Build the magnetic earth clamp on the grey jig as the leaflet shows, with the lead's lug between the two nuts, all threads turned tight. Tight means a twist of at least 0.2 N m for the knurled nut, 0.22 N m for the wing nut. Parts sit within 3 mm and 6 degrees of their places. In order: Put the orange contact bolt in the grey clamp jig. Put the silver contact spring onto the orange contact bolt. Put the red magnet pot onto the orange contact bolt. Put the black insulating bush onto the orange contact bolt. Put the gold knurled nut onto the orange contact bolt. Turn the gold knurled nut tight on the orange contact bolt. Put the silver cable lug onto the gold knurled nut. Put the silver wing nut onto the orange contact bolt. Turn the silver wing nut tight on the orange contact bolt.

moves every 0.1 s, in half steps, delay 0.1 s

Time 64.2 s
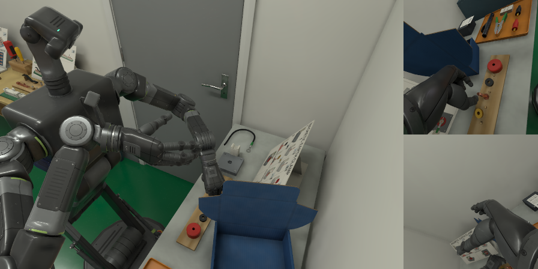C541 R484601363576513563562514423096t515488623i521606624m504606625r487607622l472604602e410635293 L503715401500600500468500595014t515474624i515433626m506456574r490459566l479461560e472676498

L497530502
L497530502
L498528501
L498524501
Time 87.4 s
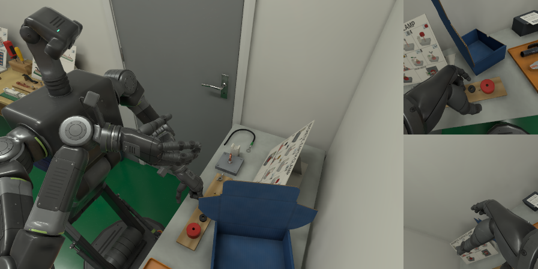C541 R484600363576513563562514423096t515488623i521606624m504606625r487607622l472604602e410635293 L483712388491597476403497524046t515495624i515412625m506456574r490460566l478461559e448700475

L473536462532484491500
L494536471519490493500
L508532482510496497500
L513524490
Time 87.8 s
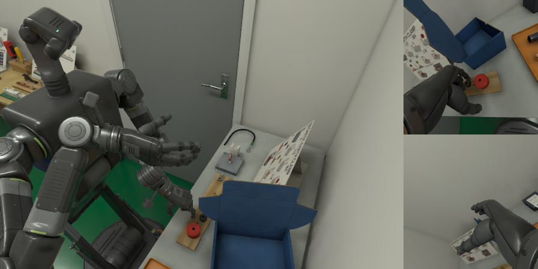C541 R484601363576513563562514423096t515488623i521606624m504606625r487607622l472604602e410635293 L477719380499600498401500512046t515495624i515412625m506456574r490460566l478461559e447702457

L510514497
L505506501500500500500
hold
L499498503
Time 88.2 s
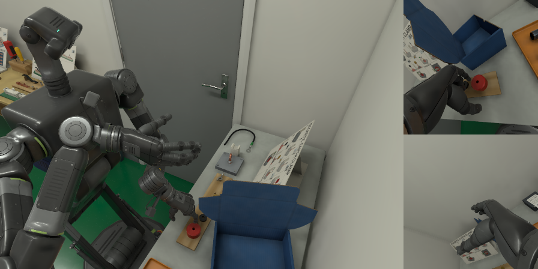C541 R484601363576513563562514423096t515488623i521606624m504606625r487607622l472604602e410635293 L479723379500600500401500511046t515495624i515412625m506456574r490460566l478461559e447702456

hold
hold
hold
L499498503
L500498504
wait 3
